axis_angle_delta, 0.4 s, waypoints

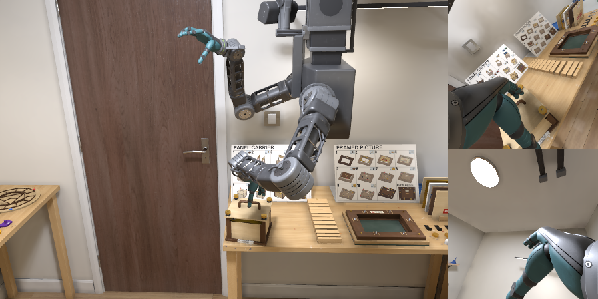R 503 91 834, 53 77 -34, 48 6 88, 96, tips 15 -12 123, 21 106 124, 4 106 125, -13 107 122. L 264 132 229, 1 0 -100, 39 92 0, 96, tips 15 12 123, 24 -106 124, 6 -106 125, -10 -40 66. Base. Camera 210 1599 992, 11 -93 -35, -99 -11 -3

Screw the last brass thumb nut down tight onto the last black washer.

right thumb: 0.0 0.0 0.0
left position: 1.6 4.8 0.9; rotation: -0.02 -0.02 1.00 17.0; thumb: 0.0 0.0 0.0; index: 0.0 0.1 0.0; middle: 0.0 0.1 0.0; ring: 0.0 0.0 0.0
base: 0.0 0.0 0.0
